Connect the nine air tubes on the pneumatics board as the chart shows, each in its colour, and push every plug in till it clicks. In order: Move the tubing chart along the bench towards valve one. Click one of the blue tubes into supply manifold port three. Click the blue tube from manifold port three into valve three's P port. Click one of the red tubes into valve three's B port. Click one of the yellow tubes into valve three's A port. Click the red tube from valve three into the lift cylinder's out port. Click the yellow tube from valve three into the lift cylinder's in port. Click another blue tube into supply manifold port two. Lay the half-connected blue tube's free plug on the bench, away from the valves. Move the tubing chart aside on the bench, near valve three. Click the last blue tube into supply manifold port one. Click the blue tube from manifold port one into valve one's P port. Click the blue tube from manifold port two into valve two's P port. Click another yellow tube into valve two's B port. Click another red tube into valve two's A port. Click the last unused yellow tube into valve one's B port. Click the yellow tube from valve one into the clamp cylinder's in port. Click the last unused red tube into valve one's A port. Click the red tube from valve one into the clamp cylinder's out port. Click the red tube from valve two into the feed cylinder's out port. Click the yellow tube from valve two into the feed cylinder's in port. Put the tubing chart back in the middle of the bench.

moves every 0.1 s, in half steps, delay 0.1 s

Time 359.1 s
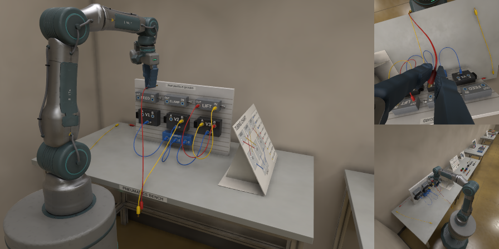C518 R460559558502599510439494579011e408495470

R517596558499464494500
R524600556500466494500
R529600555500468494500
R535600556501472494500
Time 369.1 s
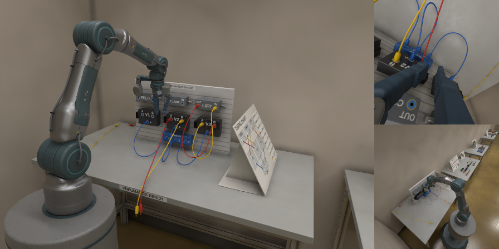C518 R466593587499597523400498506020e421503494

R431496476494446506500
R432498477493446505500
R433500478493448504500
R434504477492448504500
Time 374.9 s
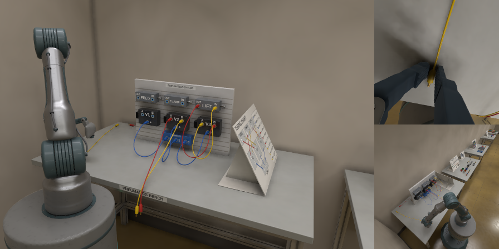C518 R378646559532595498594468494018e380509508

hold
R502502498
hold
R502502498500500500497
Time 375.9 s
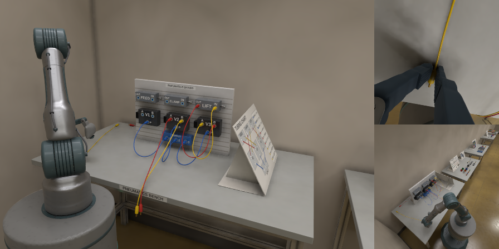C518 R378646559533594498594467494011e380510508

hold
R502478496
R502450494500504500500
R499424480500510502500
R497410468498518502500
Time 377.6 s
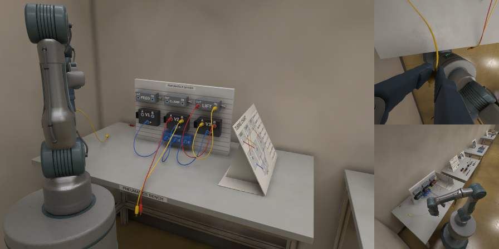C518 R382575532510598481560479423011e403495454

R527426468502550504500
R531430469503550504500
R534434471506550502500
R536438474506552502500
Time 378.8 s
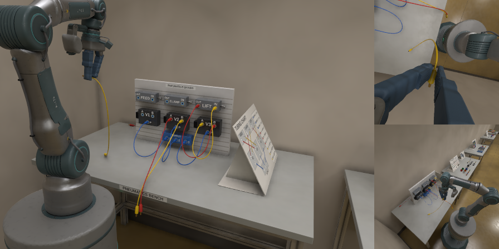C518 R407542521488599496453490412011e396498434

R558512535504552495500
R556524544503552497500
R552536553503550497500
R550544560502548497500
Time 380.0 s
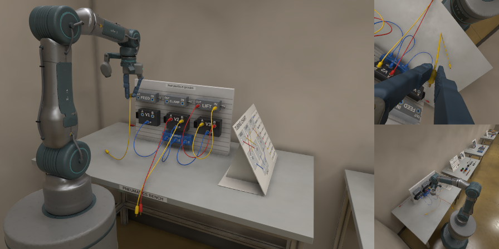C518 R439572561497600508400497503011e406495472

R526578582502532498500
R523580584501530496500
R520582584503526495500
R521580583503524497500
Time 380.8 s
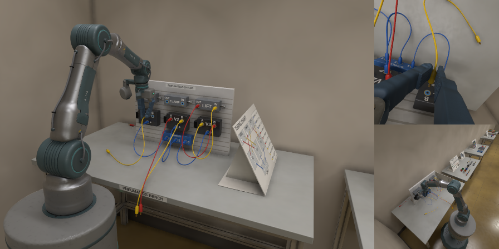C518 R450604595504600508409500541011e418508507

R507516519
hold
hold
hold
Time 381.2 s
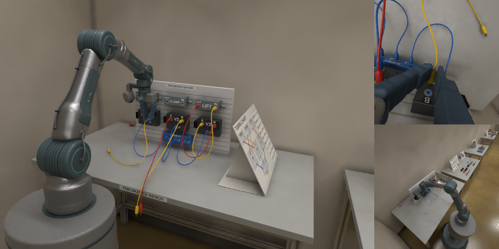C518 R451608599504599510409499541011e419510509

hold
hold
hold
hold
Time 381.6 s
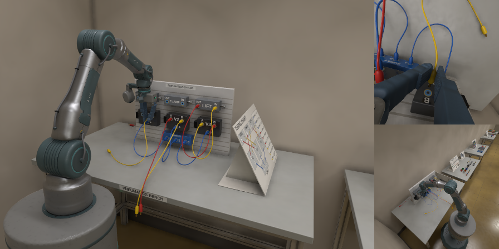C518 R451608599504599509409500541011e419510510

R502496510501500497500
R504496518503500497500
R506498517
R507498510
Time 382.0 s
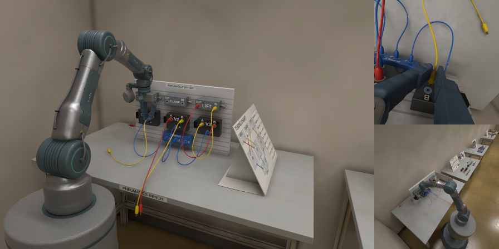C518 R452608602505599510409500541011e419511512

R505498506
R502498505
R502496504
R502496504502500499500
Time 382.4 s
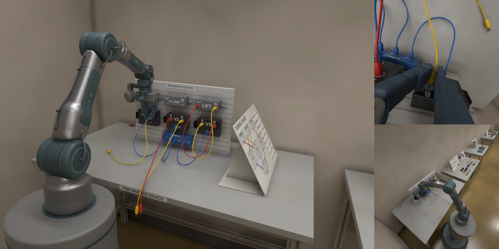C518 R453608604505599510409501541011e420512513

hold
hold
R502496504504500498500
R502492505507500497500
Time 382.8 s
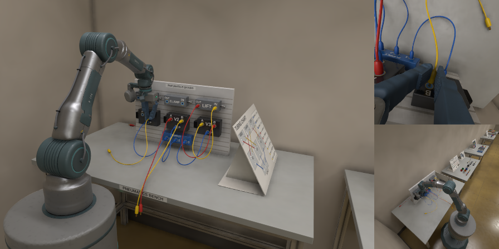C518 R453608604506599511409501541011e420512513

R503492507509500496500
R504492509509500496500
R504494509
R505494506504500498500
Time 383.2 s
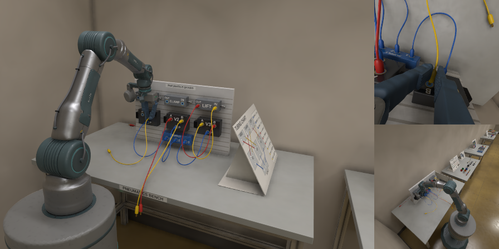C518 R453607605508598516409501541010e419511511

hold
hold
hold
R499498498500500500500
hold
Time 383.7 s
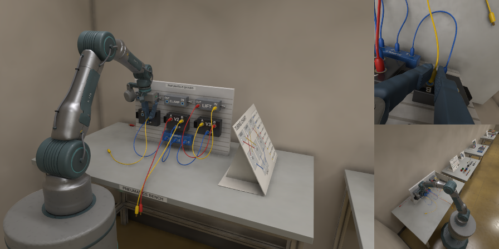C518 R453607605508598516409501541010e419511511

hold
hold
R499496498
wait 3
R499498498500500500510
R499498498500500500508
hold
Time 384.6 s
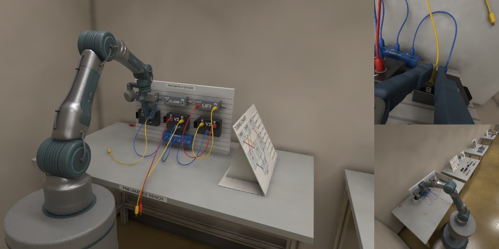C518 R453607605508598516409501541013e419511511

hold
R501500497504500498500
R500508500515500495500
R499514503523500492500
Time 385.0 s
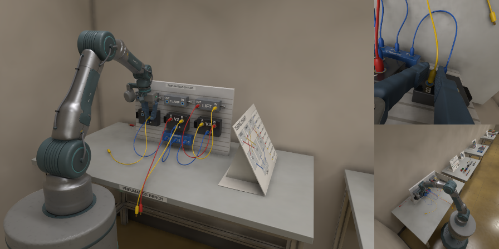C518 R453608606510597520409500541018e418509509

R500514500520500491500
R502512499515500493500
R501506497509500496500
R501500497
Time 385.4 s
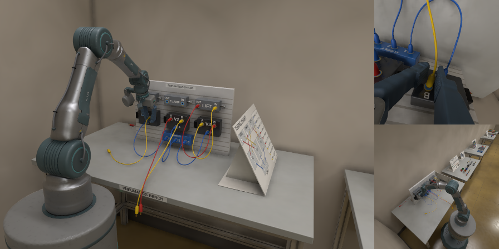C518 R453611606514594531409500541018e417508507

hold
R499498498500500500482
R499498498
hold
hold
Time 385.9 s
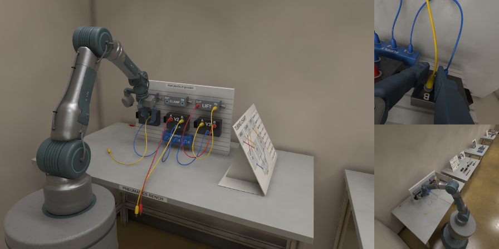C518 R453611606515594531409500541011e417507506

hold
R499494498495500503500
R498490496485498507500
R500492500485498507500
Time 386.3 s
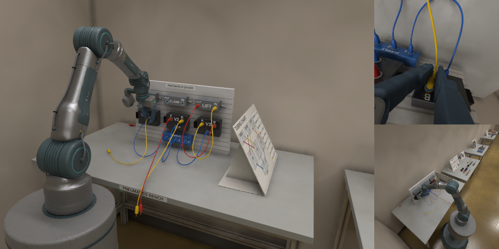C518 R454611606513595528409500542009e418508508

R503494505
R503494512
R506494517
R507494521
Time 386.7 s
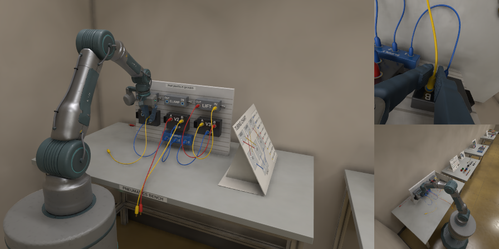C518 R454611605511597522409500542009e419510510

R507494521
R507492521
R507490521
R507490521
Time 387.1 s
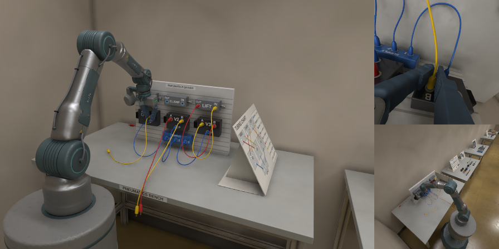C518 R454611606510597522409500542008e419511511

hold
R505490515
R502490510
R502490508
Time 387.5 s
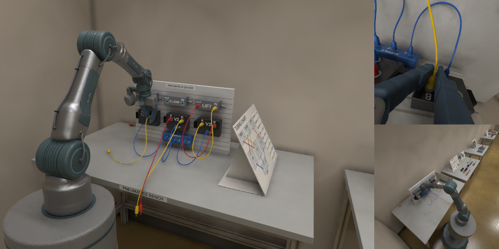C518 R454611607511597522409500542008e419510511

hold
hold
R499496498500500500500
hold
hold
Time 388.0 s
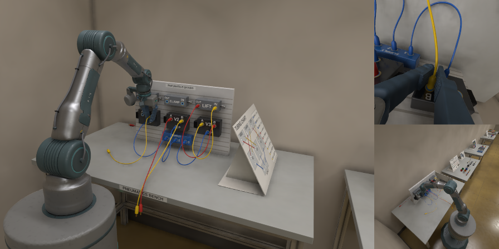C518 R454611607511597523409500542008e419510510

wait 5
R498496496500500500514
hold
hold
hold
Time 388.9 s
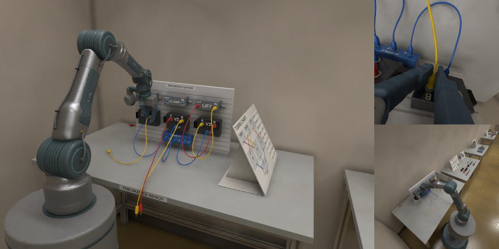C518 R454611606511597523409500542022e419510510

R501498497
R498496496
R493492494502498499500
R492492493
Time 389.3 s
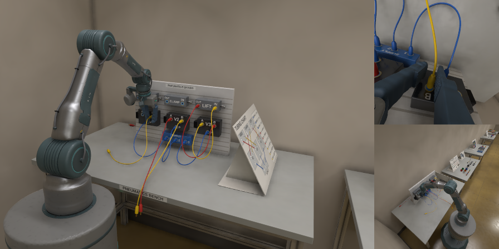C518 R453611606511597523409500541022e418509509

hold
hold
hold
hold
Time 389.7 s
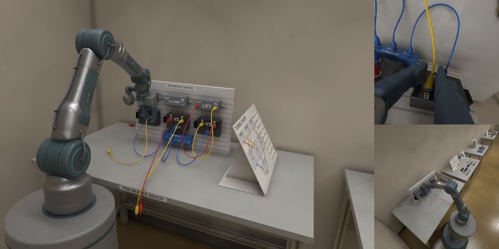C518 R453611606511597523409500541022e418509509

R503498501507500497500
R505500502513500494500
R504498500511500495500
hold
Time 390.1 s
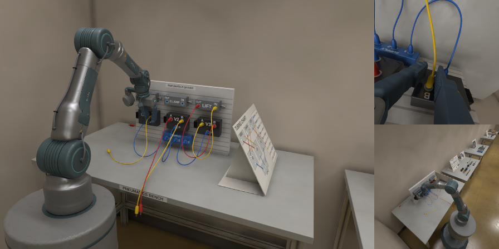C518 R454611606514595529409500541022e417508507

hold
hold
R499498498500500500478
hold
hold
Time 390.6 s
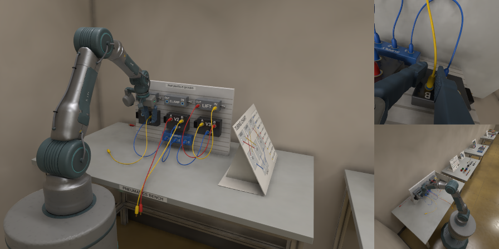C518 R454611606514595529409500541017e417508507

hold
hold
hold
hold
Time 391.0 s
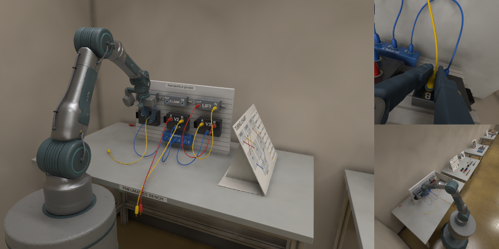C518 R454611606514595529409500541010e418508507

hold
R499494498498500501500
R498494496491500504500
R498492496487500506500
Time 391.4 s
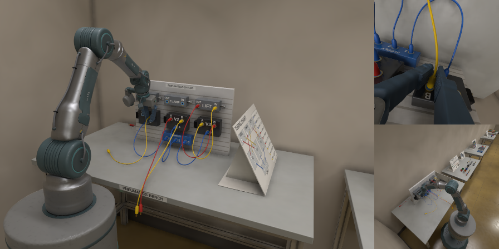C518 R454611606513595527409500542010e418509508

R500494500
R502496504
R503496505
R504496509
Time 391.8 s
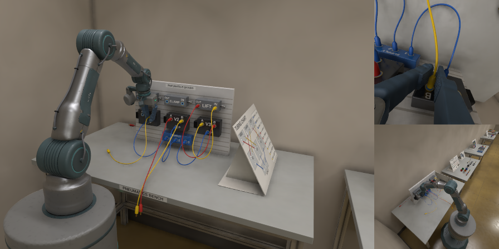C518 R454611606511597523409500542010e419510510

R505496511
R506494513
R507494514
R505494515
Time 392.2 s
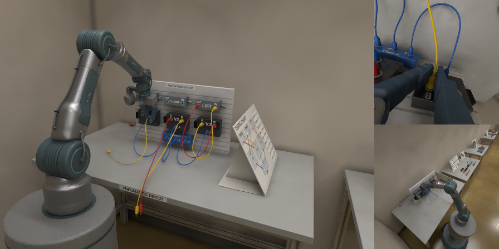C518 R454611606511597522409500542009e419510511

R504494514502498499500
R505492511
R507492514
R508492516
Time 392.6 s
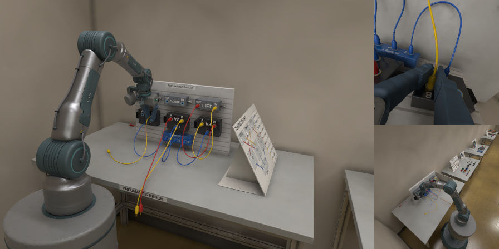C518 R454611607510597522409500542009e419511512

R508492518
R508490518
hold
R500498500500500500500
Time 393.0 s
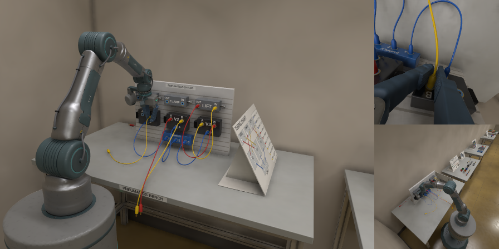C518 R455611608510597521409500542009e420512512

hold
hold
hold
hold
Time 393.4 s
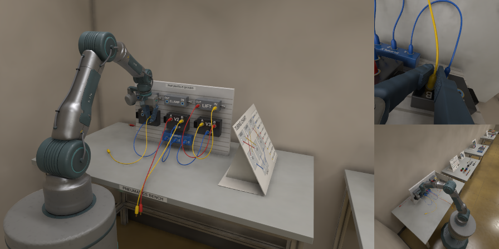C518 R455611608510597522409500542009e420511512

hold
R500498500
R498498496
R497498495
hold
R497498495500500500512
hold
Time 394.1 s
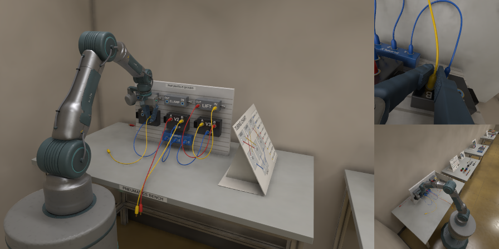C518 R455611608510597522409500542009e419511512

hold
hold
R500494496
R496474491
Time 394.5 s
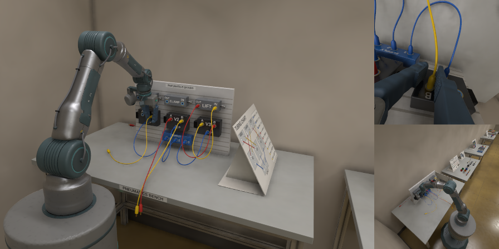C518 R454611607510597521409500542021e419511511

R491452485500498500500
R481436478500490504500
R471434471498480510500
R457448466495468513500
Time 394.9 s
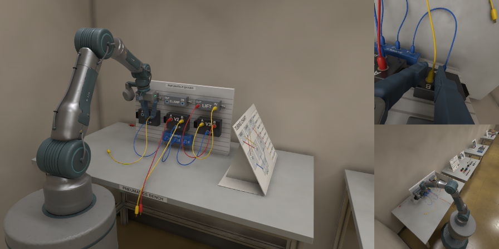C518 R451601604507597522407498537021e417506504

R441466465494458517500
R434482464491452519500
R434492462490450519500
R432500463487450520500
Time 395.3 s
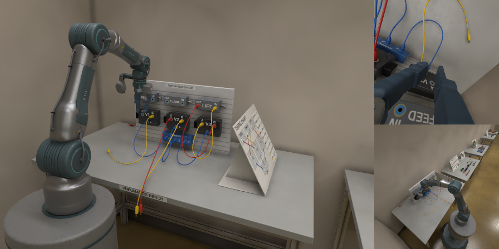C518 R439595596489598516401488507021e416504500

R432506463485450519500
R435516463483450515500
R439526462484450514500
R444534467485456511500
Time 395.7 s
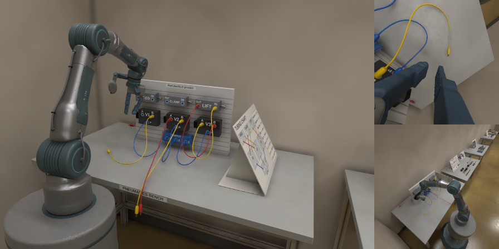C518 R425597589475597499407475472021e415506504

R456538473487466508500
R470540479491478505500
R482536487496490503500
R491520491497498501500
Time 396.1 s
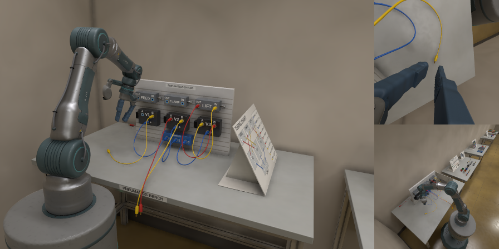C518 R416606584472595485417468455021e414508509

R497506496
R501498498
hold
hold
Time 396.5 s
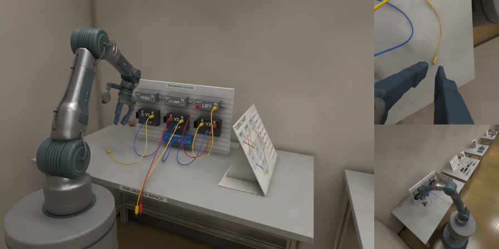C518 R416608584472595484417467455021e414509510

R494516494
R487540491502502501500
R482560488
R480570487500504500500
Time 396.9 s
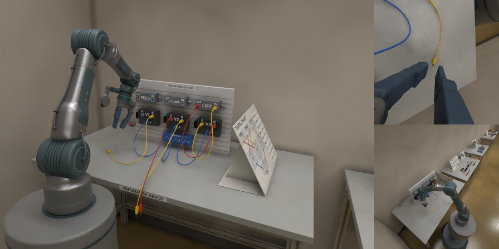C518 R413616582471594485417467455021e413510511

R478574486
R478568486
R482554486502502501500
R489540490
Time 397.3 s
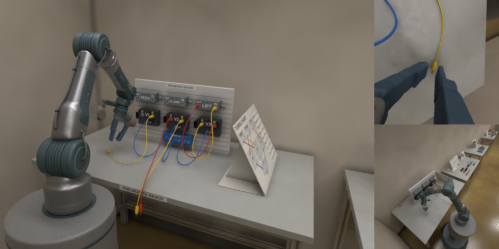C518 R409632580471594485416467457021e413513516

R494520495
R497504496501502498500
R501496498
hold
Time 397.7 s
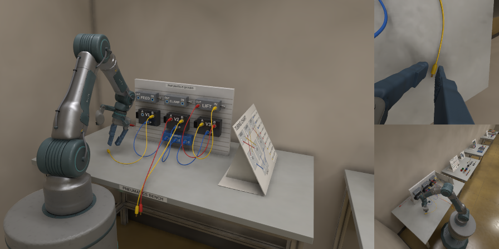C518 R408634579471595486415468458021e412513517

hold
hold
R495506496
R490518493
R486528493
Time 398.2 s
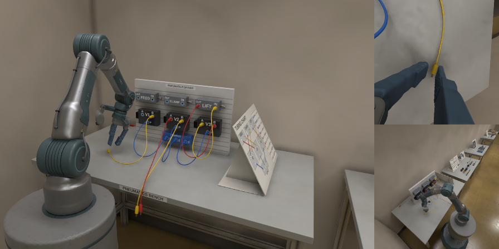C518 R407636579471595486415468458021e412514518

R486532493
R486530493499502502500
R490524493
R492514494
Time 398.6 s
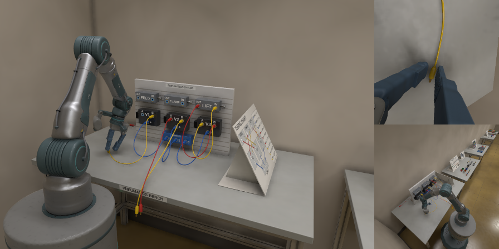C518 R404642578471594485415467458021e412516520

R494508495
R497506496
R501504498
R503504499
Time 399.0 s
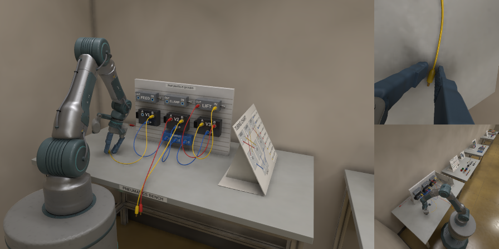C518 R403645578470594485415467459020e411517522

R503506499
R501506498
R501506498500500500489
hold
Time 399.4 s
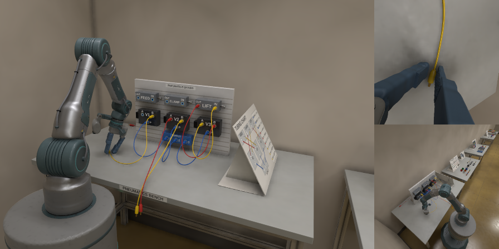C518 R403645578471594486415467459019e412517522

hold
R499502497
hold
hold
